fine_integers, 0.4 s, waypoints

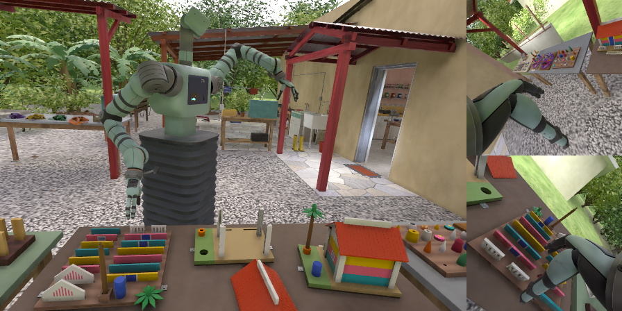R 57 -420 817, 0 0 -100, 49 -87 0, 81, tips 13 -10 103, 18 89 104, 3 90 105. L 433 354 1231, 0 0 -100, -100 0 0, 81, tips 13 10 103, 18 -89 104, 3 -90 105. Base. Camera 679 -1042 1280, -35 90 -27, 92 38 6
5671,-42034,81662,-30391,-7882,45,8060,1266,-1041,10328,1781,8901,10427,340,8966,10525,43311,35449,123117,-22205,22184,-37,8060,1270,1033,10331,1780,-8904,10426,345,-8953,10525,0,0,0

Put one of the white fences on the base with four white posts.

6485,-41631,79111,-30391,-7895,50,5513,1283,729,10448,1773,7172,10554,343,7360,10526,43306,35443,123122,-22212,22192,-26,8060,1270,1033,10331,1780,-8904,10426,345,-8953,10525,4,1,2
